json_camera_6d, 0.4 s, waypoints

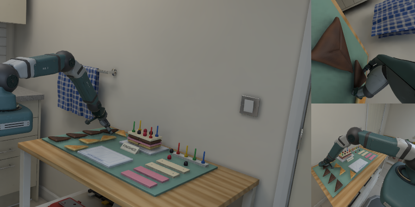R -270 160 1909, 50 81 31, -25 -21 94, 36, tips 15 12 125, 15 82 126, 6 44 73. Base. Camera 572, 10 -98 -19
{"arm": {"position": [-0.270, 0.160, 1.909], "rotation": [-0.831, 0.549, -0.095, -0.249, -0.214, 0.945], "gripper": 0.036, "thumb": [0.015, 0.012, 0.125], "index": [0.015, 0.082, 0.126], "middle": [0.006, 0.044, 0.073]}, "base": [0.000, 0.000, 0.000]}

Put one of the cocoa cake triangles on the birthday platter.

{"arm": {"position": [-0.266, 0.128, 1.893], "rotation": [-0.878, 0.473, -0.068, -0.186, -0.209, 0.960], "gripper": 0.032, "thumb": [0.015, 0.014, 0.125], "index": [0.015, 0.080, 0.126], "middle": [0.006, 0.044, 0.071]}, "base": [0.000, 0.000, 0.000]}
